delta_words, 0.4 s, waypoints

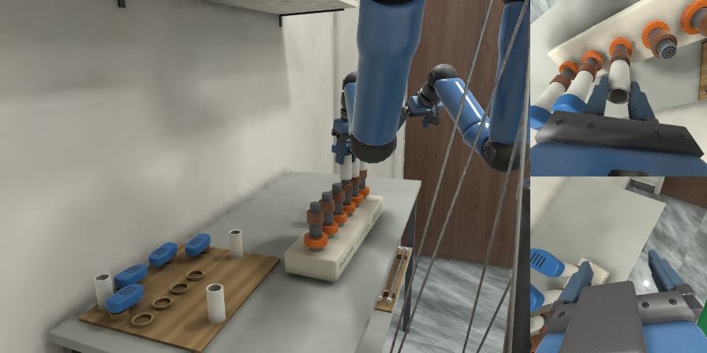R 476 229 1398, -14 71 69, 98 0 19, 94. L 230 297 1244, -10 98 18, -87 0 -49, 35. Base. Camera 542, -1 27 96, 100 5 0

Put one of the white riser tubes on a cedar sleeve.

R right 0 L down 18 close 8 B500500500
